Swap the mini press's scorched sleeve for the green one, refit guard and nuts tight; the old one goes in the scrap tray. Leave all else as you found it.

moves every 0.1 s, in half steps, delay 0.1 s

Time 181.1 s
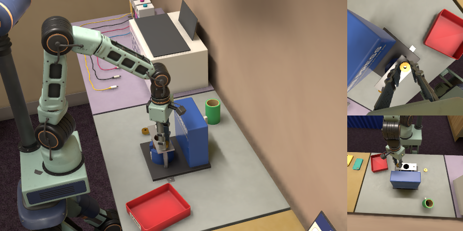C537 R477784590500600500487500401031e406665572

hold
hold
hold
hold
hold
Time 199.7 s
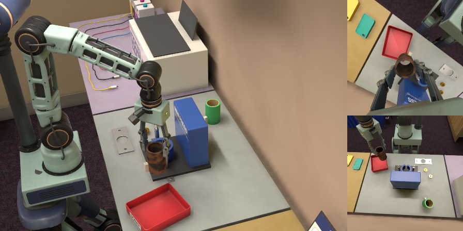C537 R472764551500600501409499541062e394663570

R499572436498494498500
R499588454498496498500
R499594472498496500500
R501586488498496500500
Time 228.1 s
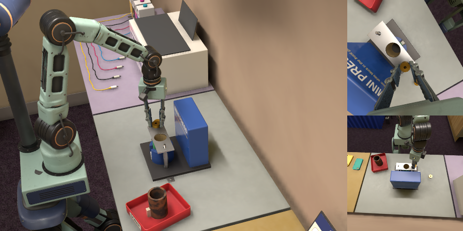C537 R468784620500600500405500533031e403665587

R500504500498612498500
R500504500498612498500
R500504500498612500500
R500504500498612500500
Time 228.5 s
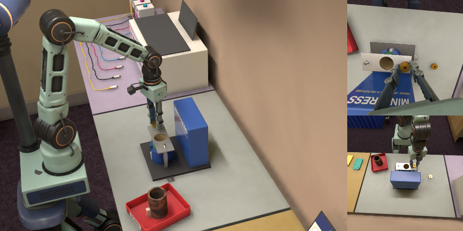C537 R468784620500600501461499592031e403665587

R500504500498612498500
R500504500498614500500
R500504500498612500500
R500504502498612500500
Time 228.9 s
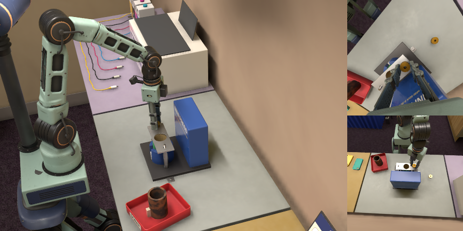C537 R468784620500600501551499586031e402665588

R500504502498612500500
R500504502498612500500
R500504502498612500500
R500504502498612500500e498502518
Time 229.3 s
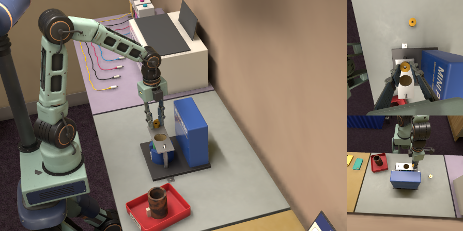C537 R468784620501600501598499519031e402665589

R500504502498610500500
R502504502498612500500
R502504502498612500500
R502504502500604500500
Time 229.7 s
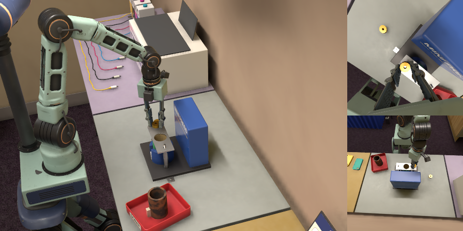C537 R468784620500600500581500441031e401666591

R502504502500566500500
hold
R502504502500504500500
R502504502500502500500
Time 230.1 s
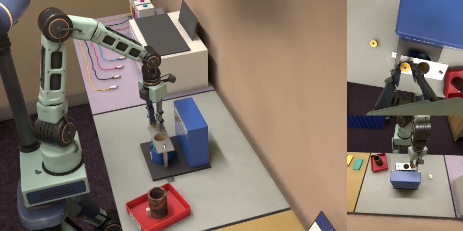C537 R468784620500600500568500427031e401666592

hold
R502504502500500500511
hold
hold
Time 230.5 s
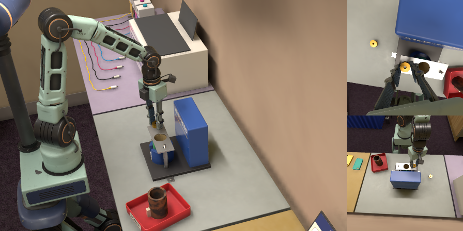C537 R468785621500600500568500426039e401666592

hold
R500498498500492500500
R500498500500454500500
R500500500500414500500
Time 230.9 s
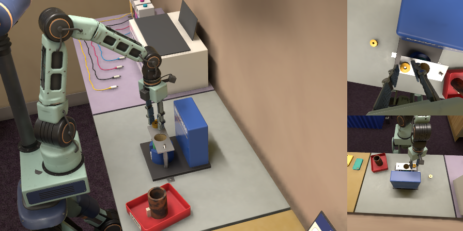C537 R468785620500600500578500437042e401666592

R500500500500392500500
R500500500500388502500
R500500500500390502500
R500500500500392500500
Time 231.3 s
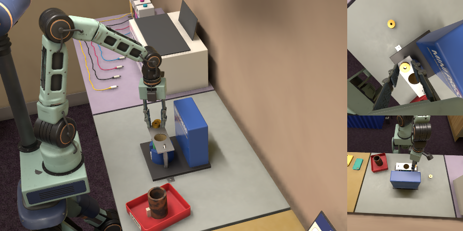C537 R468785620500600500597500524042e402666590

R500500498500390500500
R500500498500390502500
R500500500500390502500
R500500500500390500500
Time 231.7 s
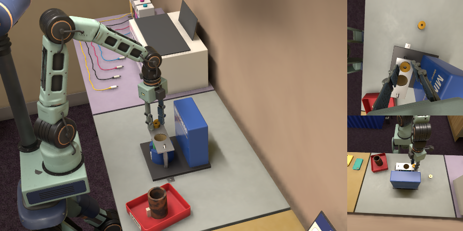C537 R468785620500600500548500588042e403665589

R500500500500388500500
R500500500500388502500
R500500500500392502500
R498500500500388502500
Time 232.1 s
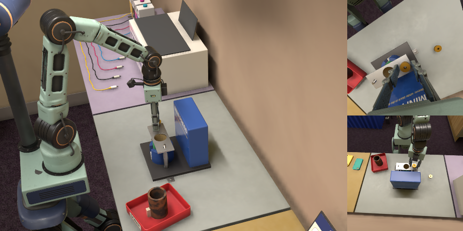C537 R468785620500600500466500594042e403665588

R498498500500388500500
R500498500502390500500
R500500500500390502500
R500502500500390502500e500500504
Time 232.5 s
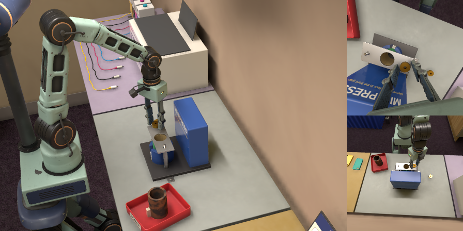C537 R468784620500600500412500547042e404665586

R500500500500390500500
R500500500500390500500
R500500498500390500500
R500500500500390500500
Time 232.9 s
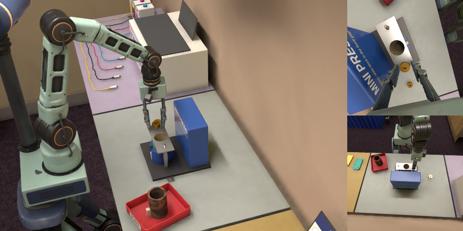C537 R468784620500600500410500457042e404665586

R500498500500388500500
R500500500500388502500
R500500500500388502500
R500500500500390500500
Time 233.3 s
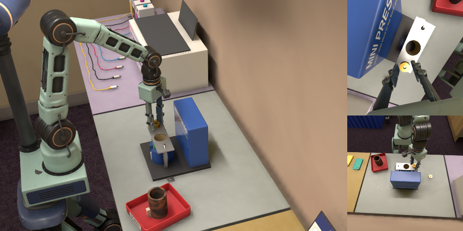C537 R468784620500600500461500408042e404665585

R500500500500390500500
R500500500500398502500
R500500500500434502500
hold
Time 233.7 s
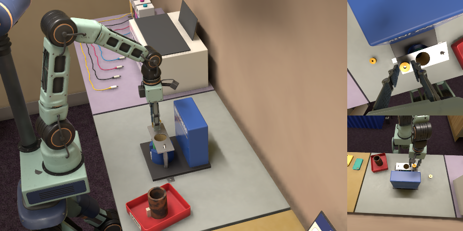C537 R468784620500600499529500404042e405665584

hold
R500500500502500500460
R500500500502500500460
R500500500500500500460
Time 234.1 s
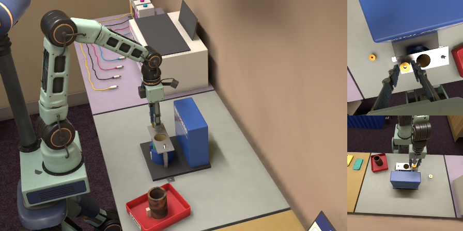C537 R468784620500600500531500405032e405665584

hold
hold
hold
R500500500500508498500
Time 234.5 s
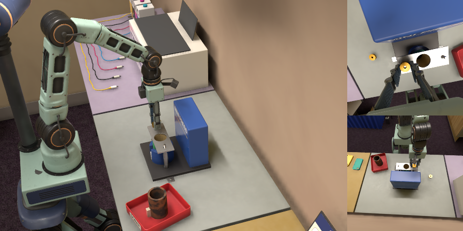C537 R468784620500600500531500405031e405665584

R500500500500548498500
R500500500498588500500
R500500500498608500500
R500500498498612498500
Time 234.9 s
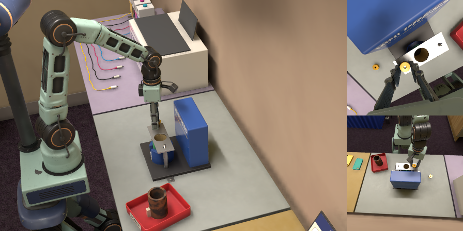C537 R468784620500600500476500403031e404665585

R500500498498610498500
R500500498498612500500
R500500498498610500500
R500500498498610500500
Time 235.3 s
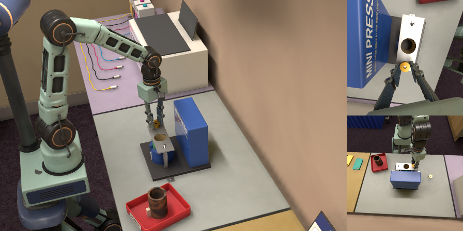C537 R468784621500600501412501452031e404665585

R500500496498610500500e497502510
R500500496498610500500
R500500496498612500500
R500500496498610500500
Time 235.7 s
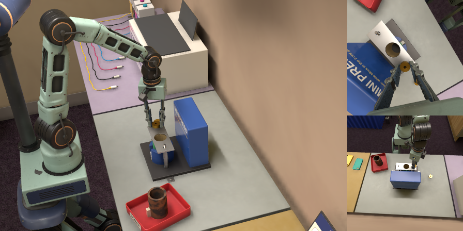C537 R468784621500600501406500533031e403665586

R500500496498612500500
R498500496498612500500
R498500496498612500500
R498500498498612500500
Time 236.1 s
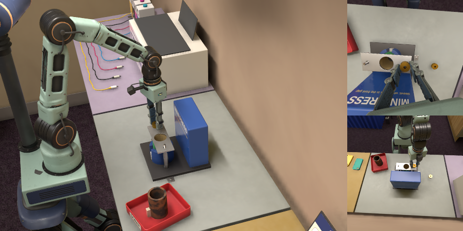C537 R468784620500600501461500592031e403665587

R498500498498610500500
R498500498498610500500
R498500498498612500500
R498500498498610500500
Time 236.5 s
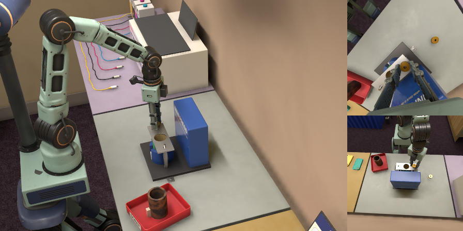C537 R468784620500600501552499585031e403665588

R498500500498612500500
R498500500498610500500e493500513
R498500500498610500500
R500500500498610500500
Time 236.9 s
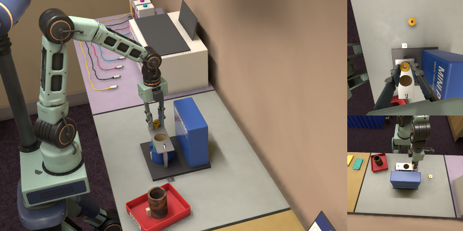C537 R468785620500600501598500519031e402665590

R500500500498612500500
R500498500498612500500
R500498500500610500500
R502498500500604500500
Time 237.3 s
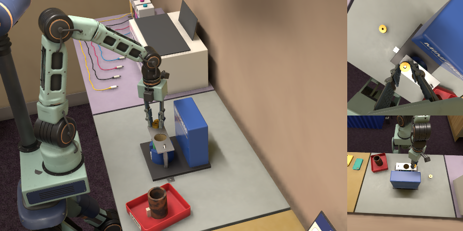C537 R468785620500600500586500449031e401666591

R502498500500566500500
hold
hold
R502498500500500500500
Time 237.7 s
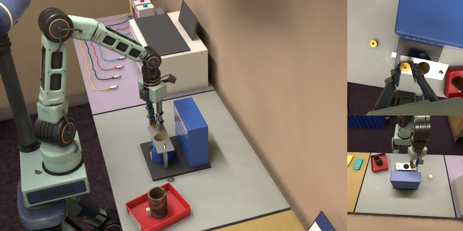C537 R468785620500600500567500426031e401666592

hold
R502498500500500500511
hold
hold
hold
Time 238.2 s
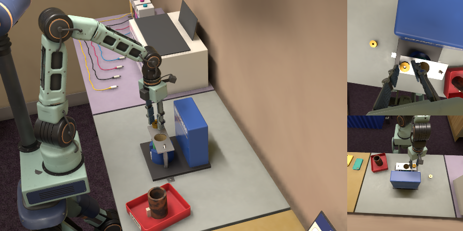C537 R468784620500600500567500426042e401666592

R500502500500492500500
R500502500500452500500
R500500500500412500500
R500498500500394500500
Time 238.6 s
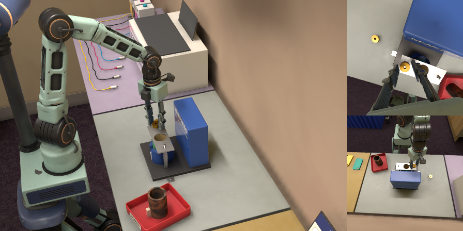C537 R468785620500600500588500453042e401666591

R498500500500390500500
R500500500500388502500
R500500500500390502500
R500500500500390500500
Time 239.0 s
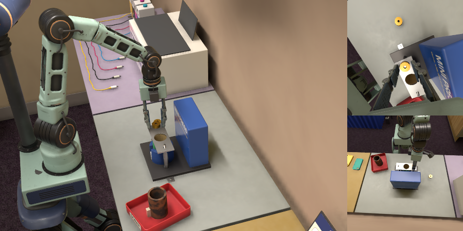C537 R468784620500600500594500534042e402665589

R500500500500390500500
R500500500500388502500
R500500500500390502500
R500500500500390500500
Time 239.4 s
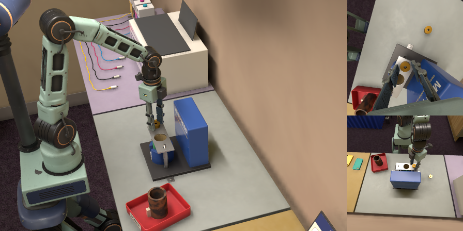C537 R468784620500600500528500596042e403665588

R500500500500390500500
R500500500500390502500
R500500500500390502500
R500500500500390502500
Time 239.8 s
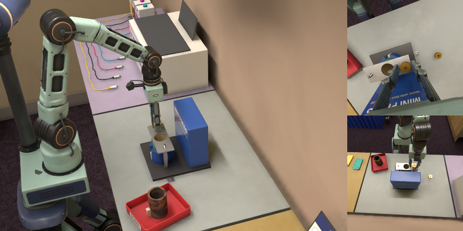C537 R468784620500600500457500590042e404665587

R498500500500390500500
R500500500500390500500
R500500500500390502500e498500502
R500502500500390502500
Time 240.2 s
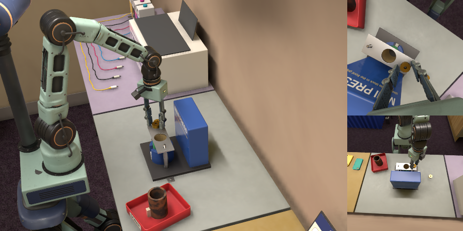C537 R468784620500600500404500528042e404665587

R500502502500390500500
R500500500500390500500
R500498500500388502500
R500500500500388502500
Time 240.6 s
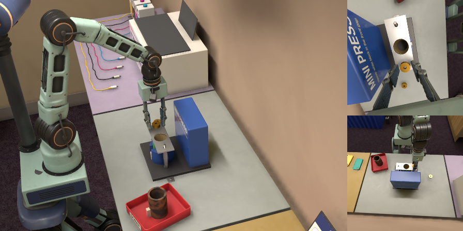C537 R468784620500600499415500448042e404665586

R500500500502390500500
R498500500502388500500
R500500498500390500500
R500502500500390500500
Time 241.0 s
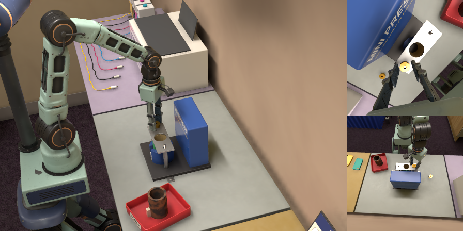C537 R468785620500600500492500400042e404665585

R500500500500398502500
R500500500500436500500
R500500500500478500500
hold
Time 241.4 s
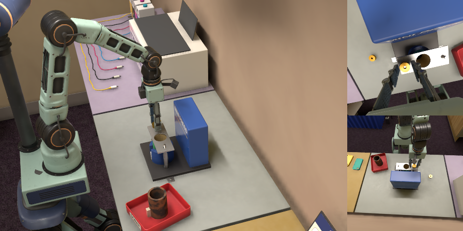C537 R468785620500600500531500405042e405665584

R500500500500502500460
R500500500500502500460
R500500500500500500460
hold
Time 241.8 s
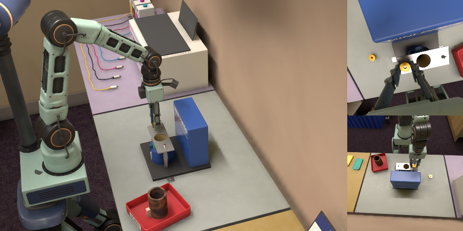C537 R468785620500600500531500405032e405665584

hold
hold
R500500500500508500500
R500500500500546500500
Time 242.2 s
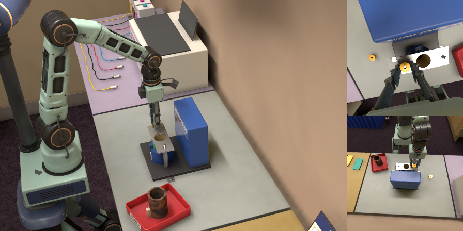C537 R468785620500600500529500404031e405665584

R500500500500588500500
R500500498500606500500
R500500498500610500500
R500500498498612498500
